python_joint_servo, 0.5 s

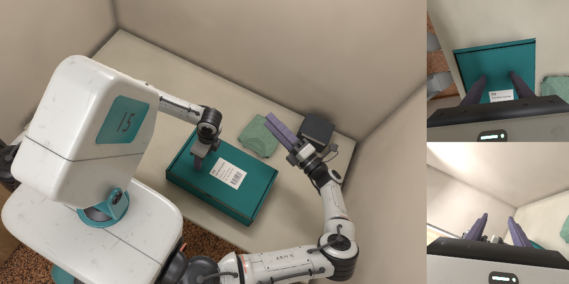R joints 95 54 -129 73 -143 -64 125, 587 -202 291, 34 94 6, 29 -5 -95, 60. L joints 87 1 -99 78 89 -80 -13, 448 -53 97, 1 0 -100, 100 0 1, 70. Torso joints 403. Base. Camera -39 -230 1179, 46 14 -88, 48 -87 11
right.servo_j([1.655, 0.947, -2.245, 1.268, -2.498, -1.122, 2.183])
right.gripper.move(0.060)
left.servo_j([1.517, 0.025, -1.736, 1.360, 1.545, -1.397, -0.230])
left.gripper.move(0.070)
torso.move(0.403)
base.move(0.000, 0.000, 0.000)

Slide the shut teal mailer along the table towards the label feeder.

right.servo_j([1.655, 0.947, -2.245, 1.266, -2.498, -1.123, 2.184])
left.servo_j([1.490, -0.141, -1.716, 1.212, 1.543, -1.415, -0.216])
